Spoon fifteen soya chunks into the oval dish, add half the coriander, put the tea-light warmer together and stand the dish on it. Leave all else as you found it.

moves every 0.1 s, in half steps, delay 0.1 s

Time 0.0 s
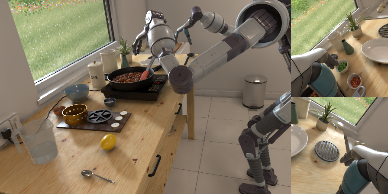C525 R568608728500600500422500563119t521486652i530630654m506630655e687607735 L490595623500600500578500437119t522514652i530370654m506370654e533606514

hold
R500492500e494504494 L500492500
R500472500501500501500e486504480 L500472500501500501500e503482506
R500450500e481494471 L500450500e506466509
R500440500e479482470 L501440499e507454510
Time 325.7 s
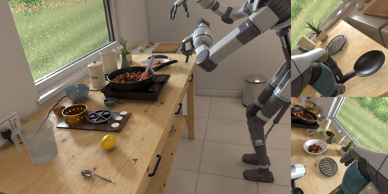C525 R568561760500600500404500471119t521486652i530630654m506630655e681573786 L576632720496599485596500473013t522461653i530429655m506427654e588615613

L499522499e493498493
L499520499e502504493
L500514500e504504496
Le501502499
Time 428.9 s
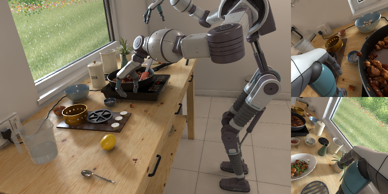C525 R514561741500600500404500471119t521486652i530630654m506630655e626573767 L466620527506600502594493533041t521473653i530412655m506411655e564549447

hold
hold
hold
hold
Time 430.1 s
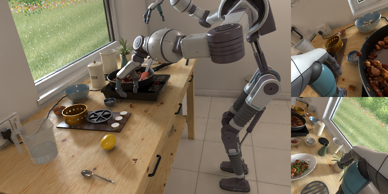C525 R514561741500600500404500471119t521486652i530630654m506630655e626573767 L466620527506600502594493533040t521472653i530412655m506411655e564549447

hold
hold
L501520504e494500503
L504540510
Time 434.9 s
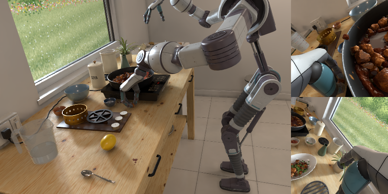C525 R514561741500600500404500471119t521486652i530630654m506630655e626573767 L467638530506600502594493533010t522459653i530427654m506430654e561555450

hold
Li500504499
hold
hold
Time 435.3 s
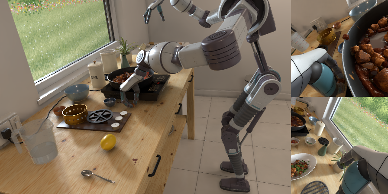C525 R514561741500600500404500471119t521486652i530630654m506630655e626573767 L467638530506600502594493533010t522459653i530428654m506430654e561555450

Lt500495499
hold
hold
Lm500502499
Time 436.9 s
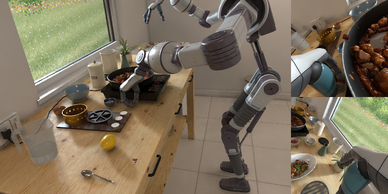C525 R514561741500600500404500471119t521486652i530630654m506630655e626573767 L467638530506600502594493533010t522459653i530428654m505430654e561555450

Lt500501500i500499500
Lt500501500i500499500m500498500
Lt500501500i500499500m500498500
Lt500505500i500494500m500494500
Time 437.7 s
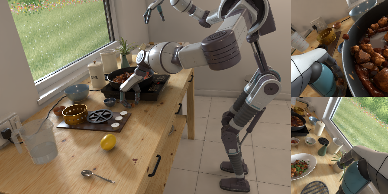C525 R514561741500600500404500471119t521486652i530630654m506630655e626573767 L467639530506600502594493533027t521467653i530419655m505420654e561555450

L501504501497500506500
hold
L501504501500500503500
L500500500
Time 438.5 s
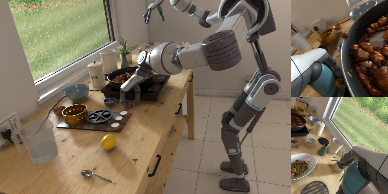C525 R514561741500600500404500471119t521486652i530630654m506630655e626573767 L467639530504600501594496534026t521465653i530419655m505419654e561555450

hold
hold
Lt500499500i500502500m500502500
Lt500496500i500505500m500505500
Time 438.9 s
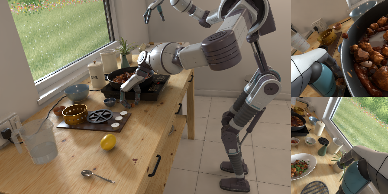C525 R514561741500600500404500471119t521486652i530630654m506630655e626573767 L467639530504600501594496534026t521465653i530419655m505419654e561555450

Li500505500
Lt500496500i500505500m500505500
Lt500497500i500505500m500505500
Lt500497500i500505500m500505500
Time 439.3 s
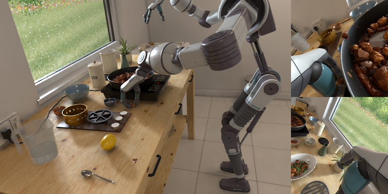C525 R514561741500600500404500471119t521486652i530630654m506630655e626573767 L467639530504600501594496534016t521461653i530424655m505425654e561555450

Lt500501500i500501500m501500500
Lt500496499i500502499m501500499
Lt501493498i500503498m500501499
hold
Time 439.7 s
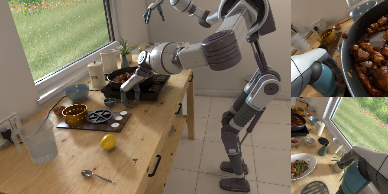C525 R514561741500600500404500471119t521486652i530630654m506630655e626573767 L467639530504600501594496534014t521461653i530427655m506426654e561555450

Li500503499
Lt500497500i500502500
hold
Lt500497499
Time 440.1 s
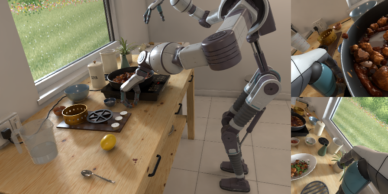C525 R514561741500600500404500471119t521486652i530630654m506630655e626573767 L467639530504600501594496534012t522459653i530427654m505426654e561555450

Lt500496498i500503499
hold
Lt500495499m501502499
Lt500496500
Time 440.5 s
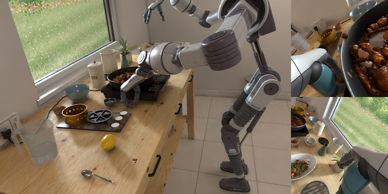C525 R514561741500600500404500471119t521486652i530630654m506630655e626573767 L467639530504600501594496534012t522459652i530428654m505426654e561555450

hold
Lt500496499
Lt500495499
Lt500494498
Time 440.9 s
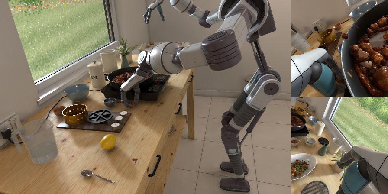C525 R514561741500600500404500471119t521486652i530630654m506630655e626573767 L468639530504600501594496534012t522459653i530428654m506427654e561555450

Li500503499
hold
hold
L500490500m500503499
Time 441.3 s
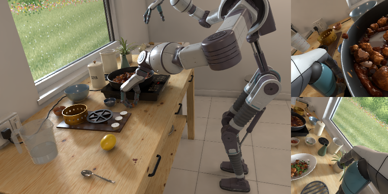C525 R514561741500600500404500471119t521486652i530630654m506630655e626573767 L468639530504600501594496534011t522459653i530428654m506426654e561555450

L500478500
L499470499
L500470500
L500468500
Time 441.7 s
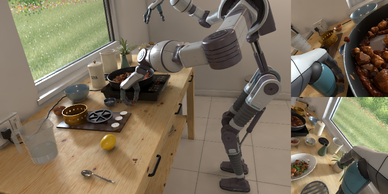C525 R514561741500600500404500471119t521486652i530630654m506630655e626573767 L468635530504600502594496534010t522458652i530428654m506427654e562553449

L500468500
L499470499
L500474500
L500484500
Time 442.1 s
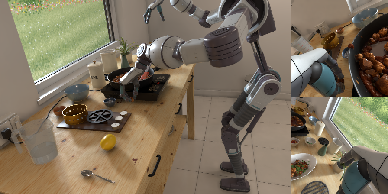C525 R514561741500600500404500471119t521486652i530630654m506630655e626573767 L467628530503600501594496534010t522457652i530428654m506427654e563552448

hold
hold
hold
hold
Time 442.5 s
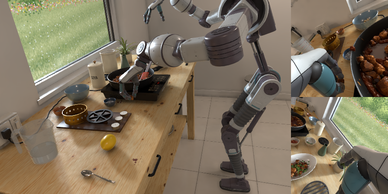C525 R514561741500600500404500471119t521486652i530630654m506630655e626573767 L467627530504600501594496534010t522457652i530428654m506427654e563551448

hold
hold
hold
hold
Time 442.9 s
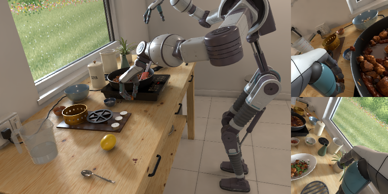C525 R514561741500600500404500471119t521486652i530630654m506630655e626573767 L467627530504600501594496534010t522457652i530428654m506427654e563551448

hold
Lt501496499
hold
hold
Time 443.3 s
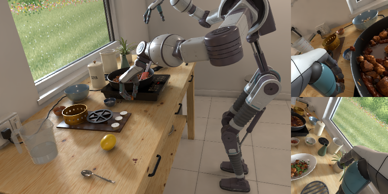C525 R514561741500600500404500471119t521486652i530630654m506630655e626573767 L467627530504600501594496534010t522458652i530428654m506427654e563551448

hold
hold
hold
hold
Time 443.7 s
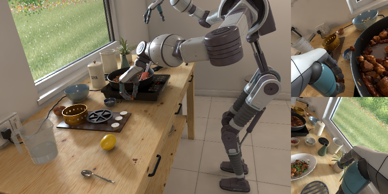C525 R514561741500600500404500471119t521486652i530630654m506630655e626573767 L467627530504600501594496534010t522458652i530428654m506427654e563551448

hold
hold
hold
hold
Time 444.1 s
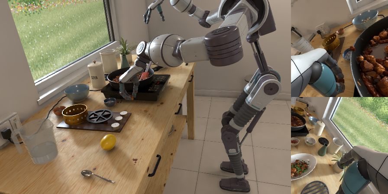C525 R514561741500600500404500471119t521486652i530630654m506630655e626573767 L467627530504600501594496534010t522458652i530428654m506427654e563551448

hold
L500474500500504500500
L499446499500508500500
L497422497499512501500
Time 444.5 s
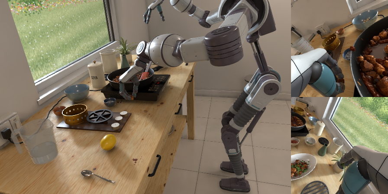C525 R514561741500600500404500471119t521486652i530630654m506630655e626573767 L467623530504600501595496532010t522458652i530428654m506427654e564549448

L500416497500514500500
L498418507500514500500
L498430518500514500500
L498452541500514500500
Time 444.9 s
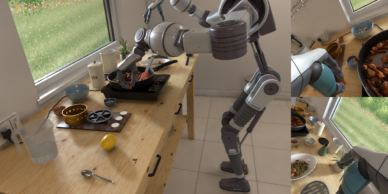C525 R514560741500600500404500471119t521486652i530630654m506630655e626573767 L467607531503600500597497522010t522458652i530428654m506427654e565545446

L498468561500516500500
L497484578500516500500e451530530
L496490588500516503500e444532537
L497494592500516503500
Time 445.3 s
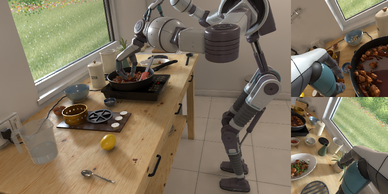C525 R514560741500600500404500471119t521486652i530630654m506630655e627573767 L467600544502600500599498511010t522458652i530428654m506427654e556551452

L500498592501516501500
L500496592501514501500
L499498588500514503500
L500510575499512501500
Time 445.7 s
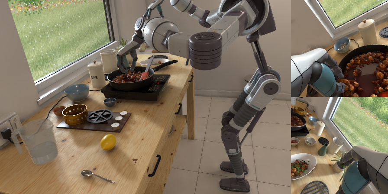C525 R514561741500600500404500471119t521486652i530630654m506630655e627573767 L466599563501600500600499500010t522458652i530428654m506427654e544560462

L499524557500510500500
L499542534501506501500e486518517
L500554514
L501556501
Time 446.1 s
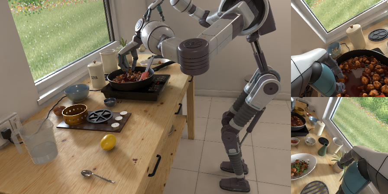C525 R514561741500600500404500471119t521486652i530630654m506630655e626573767 L466606574500600500600500494010t522458652i530428654m506427654e540565466

L501552499
L499544499
L500536500
L500532500
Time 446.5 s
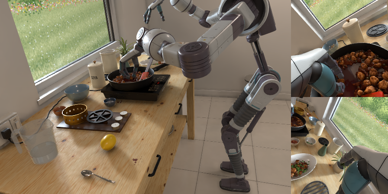C525 R514560741500600500404500471119t521486652i530630654m506630655e627573767 L466616574500600500600500494010t522458652i530428654m506427654e542568466

L500530500
L500518500
L500506500
hold
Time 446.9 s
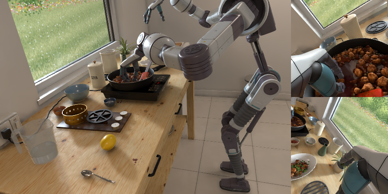C525 R514561741500600500404500471119t521486652i530630654m506630655e626573767 L466621574500600500600500494010t522458652i530428654m506427654e542569466

hold
hold
hold
hold
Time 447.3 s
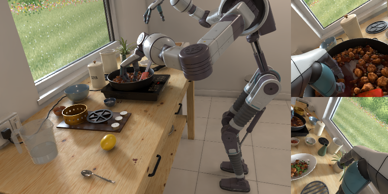C525 R514561741500600500404500471119t521486652i530630654m506630655e627573767 L466621574500600500600500494010t522458652i530428654m506427654e542569466

hold
hold
hold
hold
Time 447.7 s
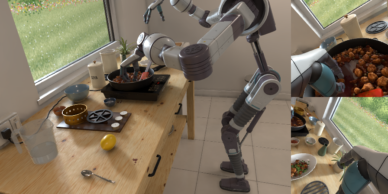C525 R514561741500600500404500471119t521486652i530630654m506630655e627573767 L466621574500600500600500494010t522457652i530428654m506427654e542569466

hold
hold
hold
hold
